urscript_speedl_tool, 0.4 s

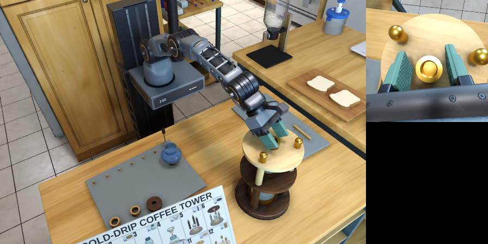R 239 658 598, 52 71 -47, -67 0 -74, 51. Base. Camera 1837, -5 69 72, 100 7 0

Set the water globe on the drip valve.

speedl(in_tool([0.050, 0.002, -0.061, 0.00, 0.00, -0.01]), a=5)
rq_move(116)
set_base([0.000, 0.000, 0.000])
